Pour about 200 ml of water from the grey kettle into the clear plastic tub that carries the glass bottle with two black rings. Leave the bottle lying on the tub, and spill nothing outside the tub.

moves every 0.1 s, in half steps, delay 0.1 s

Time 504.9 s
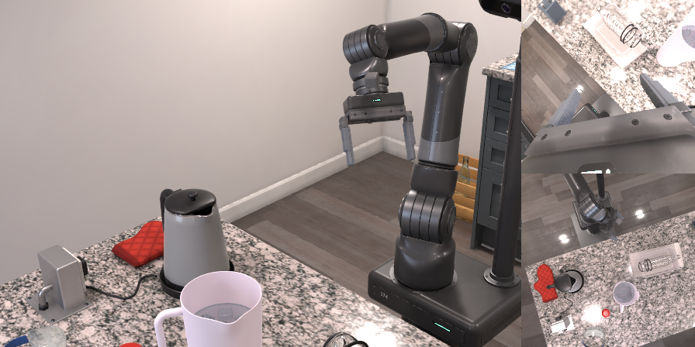C526 R551658572509582444402499483110e607633681

hold
R492504508
R481512520501502503500
R461522535500504504500
R445532552499504508500
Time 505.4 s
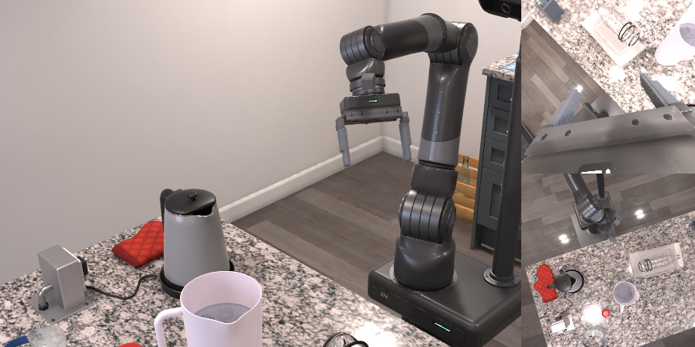C526 R549660574507582444401498483110e608634682

R430542566498504510500
R424548572495506511500
R421552573495506511500e505510524
R420552575493506512500
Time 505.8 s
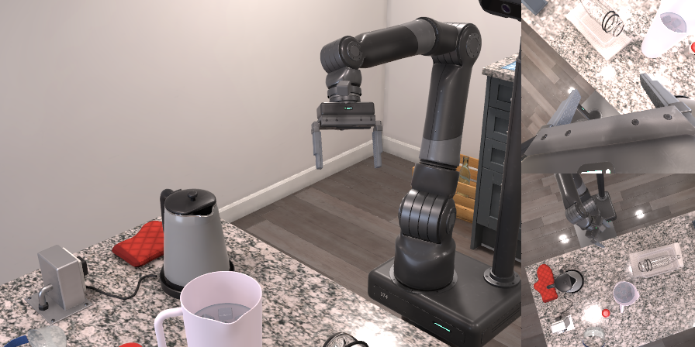C526 R535668587500581441401491487110e610635685

R421554573493506512500
R421554573490506513500
R424556572489506515500e497508523
R424558572487506516500e491510527
